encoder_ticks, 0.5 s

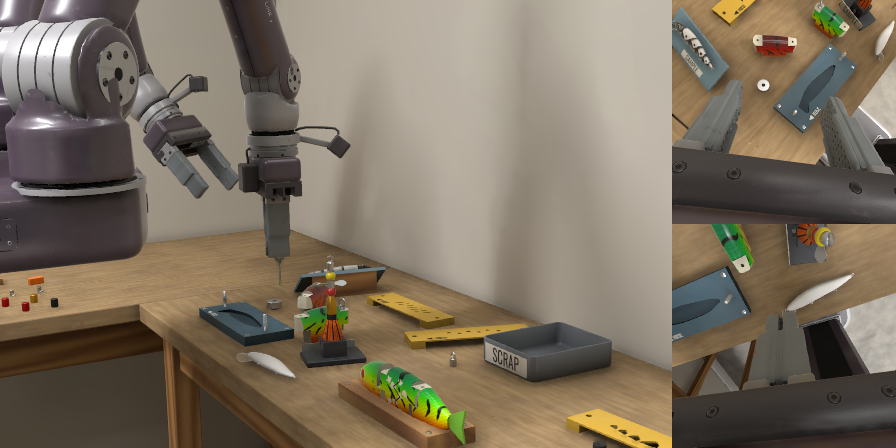R joints -40 31 26 94 -1 29 -132, 362 65 151, 0 -1 -100, -13 -99 1, 2. L joints 53 27 31 99 55 55 26, 370 353 200, 41 -57 -71, -81 -58 -1, 71. Torso joints 858. Base. Camera -142 -1259 446, 40 90 -18, 91 -41 -3
1591,2399,2348,3115,2039,2383,550,2,2653,2357,2405,3172,2677,2673,2344,71,858,0,0,2048

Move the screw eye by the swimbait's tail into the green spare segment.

1591,2570,2306,2939,2043,2424,498,0,2654,2355,2405,3175,2677,2674,2342,71,858,0,0,2048
